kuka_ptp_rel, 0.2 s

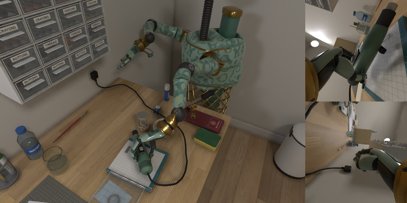R joints 110 20 87 100 -137 -59 24, 513 23 912, 76 -19 -63, 42 87 24, 0, tips 28 66 79, 24 92 102, 4 34 53. L joints 112 22 -58 60 -54 41 58, 515 544 816, 35 46 -81, -92 1 -39, 38, tips 14 -9 105, 17 -60 105, 4 -61 105. Torso joints 489. Camera 577 951 1421, -19 -74 -64, -97 24 0

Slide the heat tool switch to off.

L: PTP_REL {A1 -1.62, A2 0.27, A3 1.00, A4 -0.42, A5 1.98, A6 -0.85, A7 -1.36}
L: GRIP(23.4)
